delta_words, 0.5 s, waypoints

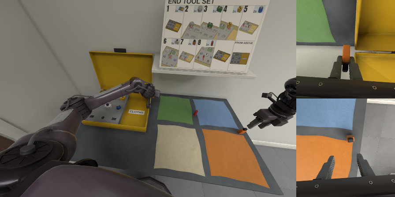R 568 474 264, 0 100 0, 100 0 1, 50. L 38 499 549, 20 70 69, -96 0 27, 15. Base. Head 22 45. Camera 607, 0 71 70, 100 0 0

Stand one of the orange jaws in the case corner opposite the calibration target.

R left 1 tipaway 0 L left 177 up 27 near 77 cw 32 close 6 B500500500
